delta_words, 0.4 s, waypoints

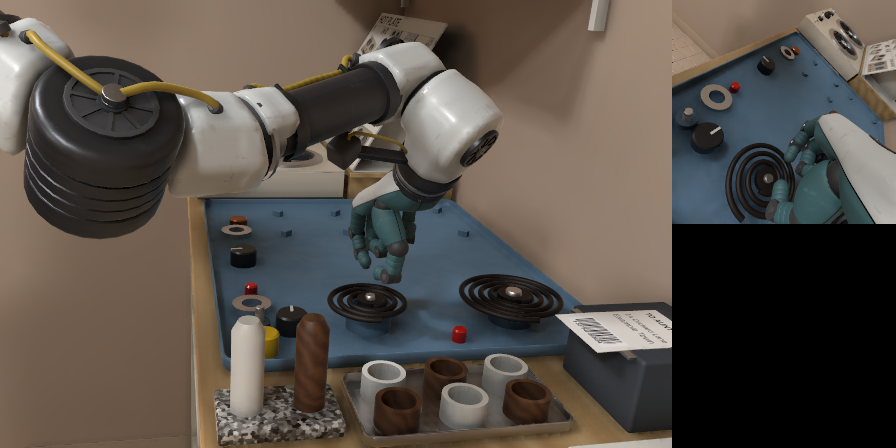R 61 304 728, 0 100 0, -38 0 93, 11, tips 17 29 106, 18 66 108, 6 43 74, -10 40 66, -22 39 60. Base. Camera 369, 2 32 95, 100 -6 0

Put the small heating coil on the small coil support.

R down 25 open 1t500499500i500500500m500500500r500500500l500500500 B500500500
